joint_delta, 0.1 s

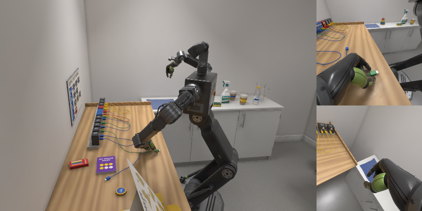R joints 108 85 -74 130 76 -101 70, 371 -375 331, 4 4 -100, 86 -51 2, 7, tips 15 31 125, 15 63 125, 7 44 74, -10 40 66, -21 39 59. L joints -10 92 -39 104 -27 52 101, 210 323 15, -44 -40 -80, -59 80 -7, 13, tips 17 -27 125, 15 -67 126, 6 -43 74, -10 -40 66, -21 -40 60. Torso joints 439. Base. Camera -242 1488 781, 33 -88 -35, -93 -36 3

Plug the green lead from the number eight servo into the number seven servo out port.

R500500500500500500500499t500500500i500501500m500500499r500500500l500500499 L499497499499498498498499t498498500i500504500m500500500l499500499 B500500500
